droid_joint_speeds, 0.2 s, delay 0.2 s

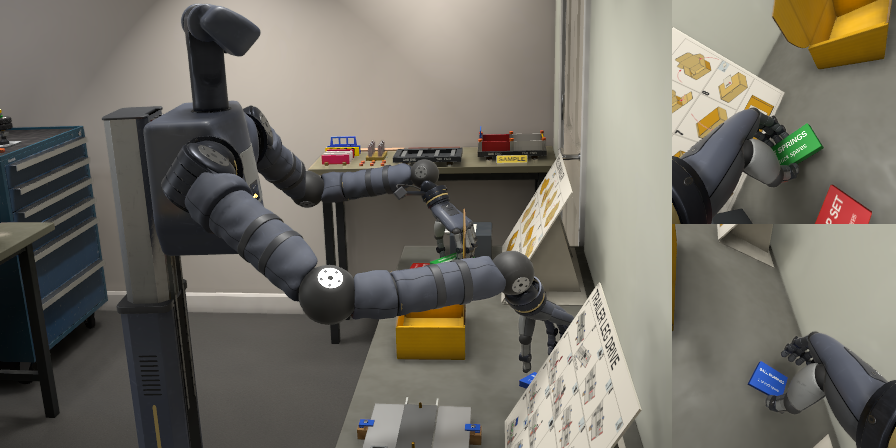R joints 54 34 -50 65 74 -59 -31, 666 -223 59, 0 0 -100, 70 71 0, 66, tips 15 6 125, 21 87 126, 4 87 125, -12 88 122, -27 90 109. L joints 22 50 -17 91 75 -70 -38, 533 339 63, 0 0 -100, -68 74 0, 39, tips 15 -18 124, 21 -72 125, 4 -72 125, -13 -72 121, -27 -69 109. Torso joints 712. Base. Camera 447 -1646 736, -9 96 -28, 100 8 -6

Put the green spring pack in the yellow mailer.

[0.00, 0.00, 0.00, 0.01, 0.00, 0.00, 0.00, 0.31, 0.000, 0.000, 0.000, 0.000, 0.000, 0.000, 0.000, 0.000, 0.000, 0.000, 0.000, 0.000, 0.000, 0.000, 0.000, -0.04, -0.26, -0.23, 0.85, -0.96, -0.31, 1.46, 0.75, 0.000, 0.000, 0.000, 0.000, 0.000, 0.000, 0.000, 0.000, 0.000, 0.000, 0.000, 0.000, 0.000, 0.000, 0.000, 0.000, 0.000, 0.000, 0.00]
